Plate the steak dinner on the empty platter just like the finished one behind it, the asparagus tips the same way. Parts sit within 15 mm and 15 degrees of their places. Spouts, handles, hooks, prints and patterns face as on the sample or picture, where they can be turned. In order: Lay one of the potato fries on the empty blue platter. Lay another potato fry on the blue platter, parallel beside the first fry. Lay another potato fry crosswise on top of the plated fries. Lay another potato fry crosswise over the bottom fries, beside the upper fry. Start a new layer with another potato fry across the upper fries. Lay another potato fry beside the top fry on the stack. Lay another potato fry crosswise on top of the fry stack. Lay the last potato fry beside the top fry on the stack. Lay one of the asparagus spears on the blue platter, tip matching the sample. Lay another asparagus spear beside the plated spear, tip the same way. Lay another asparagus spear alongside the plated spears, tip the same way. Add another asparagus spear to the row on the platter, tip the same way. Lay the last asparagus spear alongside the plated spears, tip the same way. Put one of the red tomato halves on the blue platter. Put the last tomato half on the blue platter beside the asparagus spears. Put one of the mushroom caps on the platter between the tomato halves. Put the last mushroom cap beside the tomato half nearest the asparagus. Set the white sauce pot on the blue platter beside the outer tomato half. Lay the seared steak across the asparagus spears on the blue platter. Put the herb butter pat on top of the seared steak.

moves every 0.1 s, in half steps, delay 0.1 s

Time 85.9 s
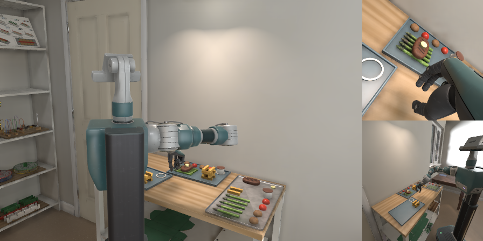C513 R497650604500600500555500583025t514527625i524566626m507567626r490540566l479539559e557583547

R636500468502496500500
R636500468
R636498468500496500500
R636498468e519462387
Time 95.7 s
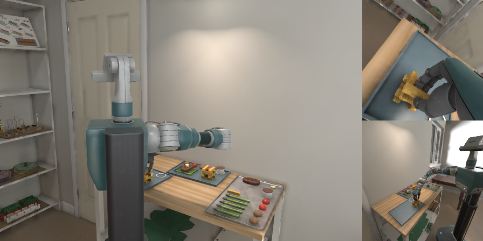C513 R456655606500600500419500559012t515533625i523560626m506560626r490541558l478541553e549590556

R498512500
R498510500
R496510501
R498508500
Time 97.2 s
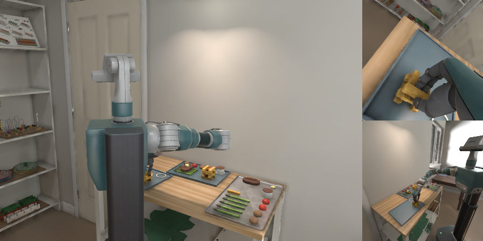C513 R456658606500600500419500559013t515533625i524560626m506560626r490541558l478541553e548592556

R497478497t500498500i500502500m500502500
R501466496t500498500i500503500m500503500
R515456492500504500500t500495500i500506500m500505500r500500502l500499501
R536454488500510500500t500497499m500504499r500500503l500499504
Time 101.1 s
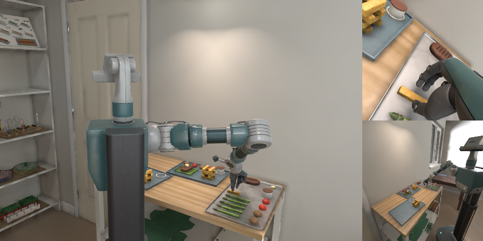C513 R575664578500600500549500587025t515527624i524567625m506566625r490540566l479539560e571565489

R498500499
R496502499
R493506497
R494510499
R496512499
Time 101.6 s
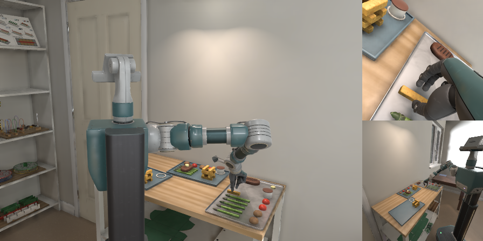C513 R575665578500600500549500587025t515527624i524567625m506566625r490540566l479539560e571566489

R498512500
R498512499
R498512499
R498510499
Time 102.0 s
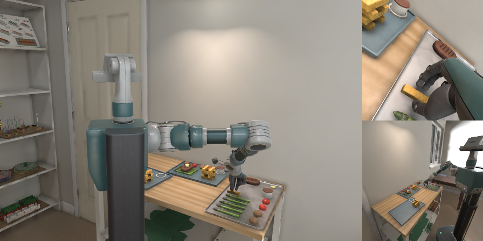C513 R575667578500600500549500587025t515527624i524567625m506566625r490540566l479539560e571567491

R500510500
R502510500
R502510501
R502510500
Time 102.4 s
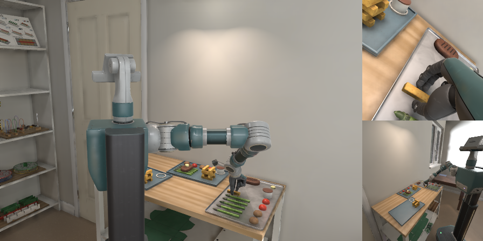C513 R575669578500600500549500587025t515527624i524567625m506566625r490540566l479539560e571568492

R500510500
R498498499
hold
hold
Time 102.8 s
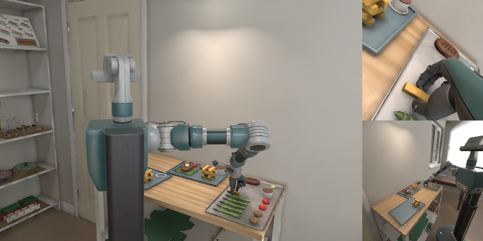C513 R575670578500600500549500587024t515527624i524567625m506566625r490540566l479539560e571568492

hold
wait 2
R500500498t500503500i500498500m500498500
Rt500505500i500496500m500496500
R500498498m500496500
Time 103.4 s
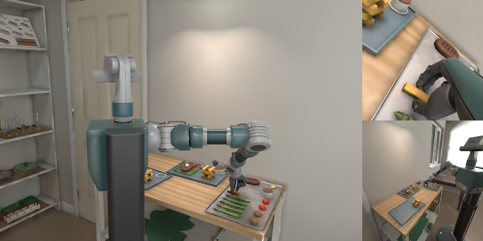C513 R575670578500600500549500587024t515528624i524566625m506566625r490540566l479539560e571568492

Rt500505500i500496500m500496500
Rt500504500i500496500m500496500
Rt500504500i500496500m500496500
Rt500501500i500501500m500499500
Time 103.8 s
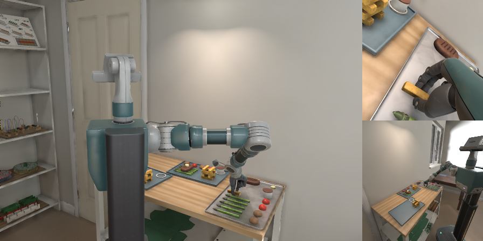C513 R576670578500600500549500587014t515533625i524561625m506561626r490540566l479539560e571568492

Rt500505498i499499499m500499499r500500499l500500499
Rt500508497i499498499m500498498r500500497l500500497
Rl501500497
Ri500496499m500496498r500500497
Rr500500497l501501497
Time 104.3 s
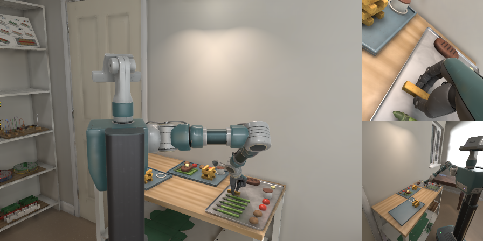C513 R576670578500600500549500587013t515534624i523562625m506562625r490540564l479539557e571568492

hold
Rm500496499r500500497
R496488501r500501497l500500498
R496470501
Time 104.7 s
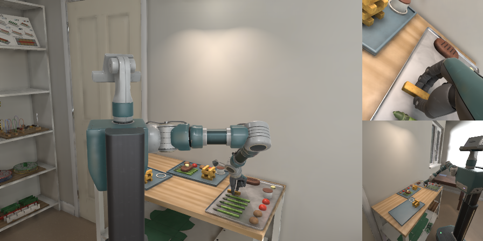C513 R576670578500600500549500587013t515534624i524561625m506561625r490540561l479540555e571568492

R486444501500494500500
R464420506500486500500r500501499l500501499
R432414516500476500500
R399426525500468498500
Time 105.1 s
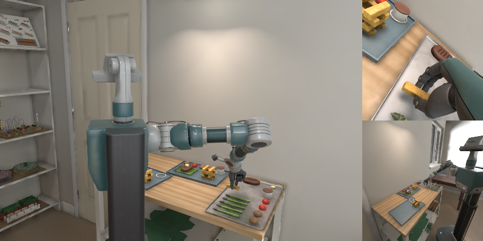C513 R574662578500600500547500588013t515534624i524561625m507561625r490541559l479540553e570563489

R378450532500464498500r499501499e502498518
R370468534500460500500e505512532
R372482534500460502500
R378492530500458500500
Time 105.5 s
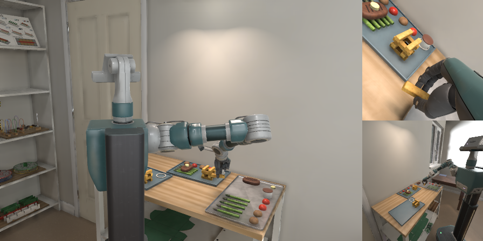C513 R551649584500600500523500597013t515534624i524561625m507561625r490542557l478541552e570561491

R382496529500458500500
R385498529500458500500
R387498528502460500500
R389498528502460500500
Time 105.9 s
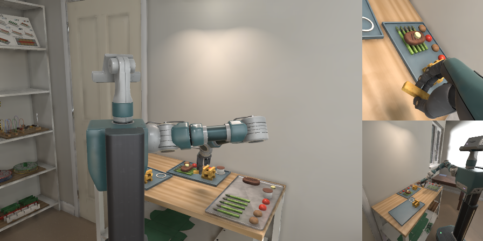C513 R530648590500600500498500600013t515534624i524561625m507561625r490542557l478541552e571565503

R391498527500460500500
R391500527500460500500
R389500528500458500500
R387498528502458500500t501507498
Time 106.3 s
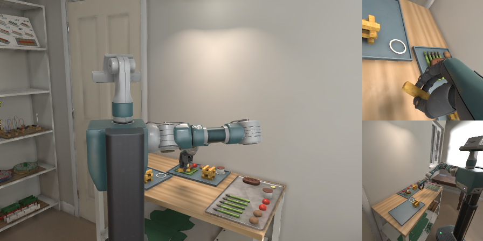C513 R506648597500600500468500595013t515534624i524561625m507561625r490542557l478541552e570572518

R384496529502460501500
R380498530502460501500e460540591
R374498531500460500500e445538601
R368498533500460500500e432532606
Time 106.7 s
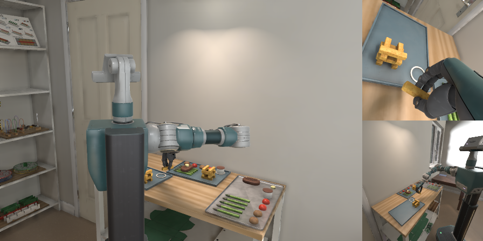C513 R483648603500600500442500582013t516534624i524561625m507561625r490542557l478541552e563582536

R367502531500464500500e425536600
R376510531502470500500e422534588
R401522523502478500500e429532568
R436534515502486501500
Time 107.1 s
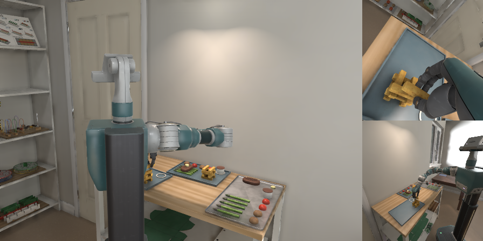C513 R460648609500600499425501566013t516534624i524561625m507561625r490542557l478541552e548589557

R470532505500492502500
hold
hold
hold
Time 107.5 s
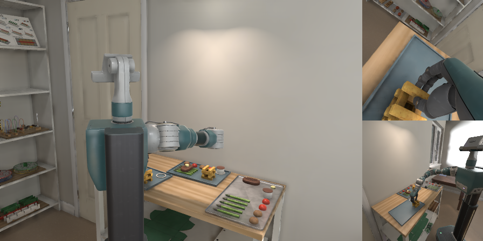C513 R448654612500600500419500559013t516534624i524561625m507561625r490542557l478541552e541592562

hold
R498500499
R497504497502496500500
R499506496502494500500
R499510496500494500500
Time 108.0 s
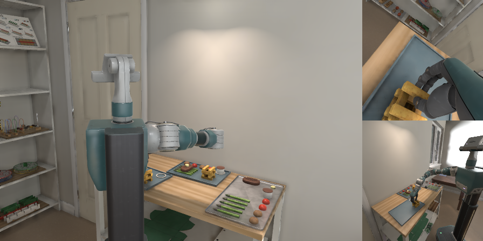C513 R448655612500600500419500559013t516534624i524561625m507561625r490542557l478541552e541593562

R500510498
R498510500
R499508502
R498508500m499495498
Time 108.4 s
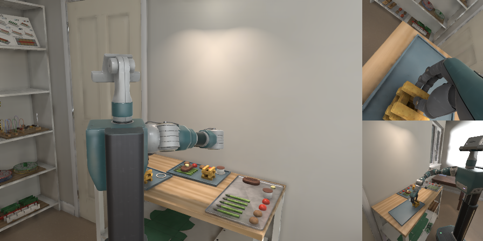C513 R448657612500600500417500556013t516534624i524561625m507561625r490542557l478541552e541593562

R498508499
R497506497
R499498496
hold
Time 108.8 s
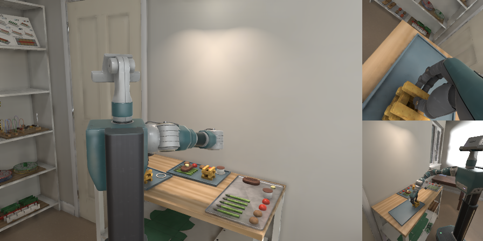C513 R448658613500600500417500556012t515534624i524561625m506560625r490542557l478541552e541594563

hold
R498500499
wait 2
R499498496t501505499i500498500m500497499
R499496496t500502500i500499500m500499500
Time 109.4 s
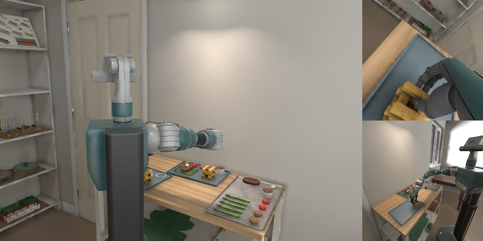C513 R448658613500600500417500556012t516534624i524561625m506560625r490542557l478541552e541594563

R499492496t500499500i500501500m500501500
R498488499t500499500m500501500
R498476499t500498500i500502500m500502500
R499468496t500498500i500503500m500503500
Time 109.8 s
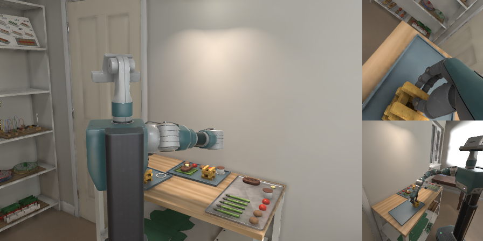C513 R448657612500600500417500556015t516532624i524562625m506562625r490542557l478541552e541593562

R505464495t500497500i500503500
R512468491t500497500m500503500r500500502l500500502
R524478486l500500503
R531488485i500501500r500499506l500499503
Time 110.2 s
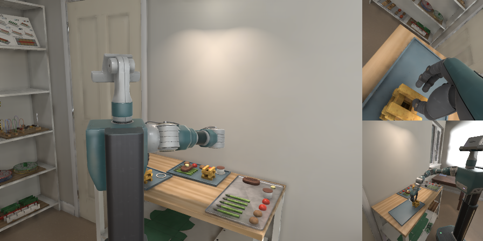C513 R449651612500600500417500556021t515529624i524565625m506565625r490542558l478541553e543591562

R524496488l500499502
Rr500500504l500500502
Rt500499500r500500502l500500502
Rr500500502
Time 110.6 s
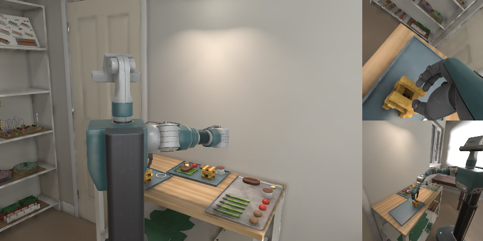C513 R454649610500600500417500556023t515528624i524566625m506566625r490541563l478540556e547589558

Rl501500502
Rt500499500i500502501
Rt500491502i499512503m500494496
Rt499477502i497526502m499479476
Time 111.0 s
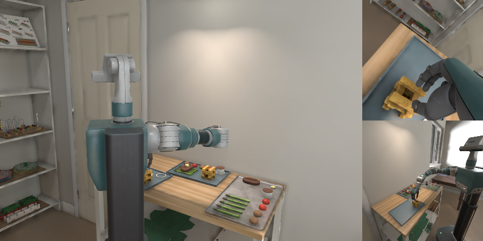C513 R454649610500600500417500556024t515527624i524566625m506566625r490541565l478540558e546590559

Rt500467500i494532499m500478460l500499500
Rt500469497i495528496m500486458r500499501l500499501
Ri494516496m501497476
Rm501499490
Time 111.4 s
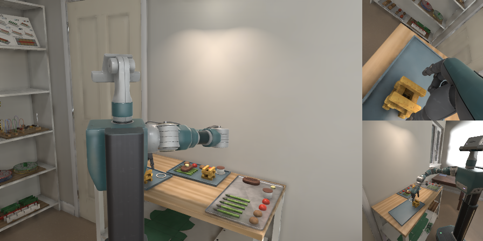C513 R454649610500600500417500556065t515493625i518602625m506543582r490540566l478539559e546590559

Rm500500495
Ri499500500l501500500
R507500494t500505501i499495501
R520500489500504500500t500510501i500489502
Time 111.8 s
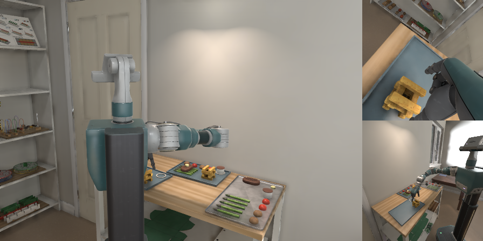C513 R454649610500600500417500556072t515488623i515606624m506543575r490540566l478539559e546590559

R541498480500508500500t500514501i500488502
R563498471498514499500t500513497i500487496
R584500464498520499500t500511492i500489492
R601500458496526499500t500513483i500489486
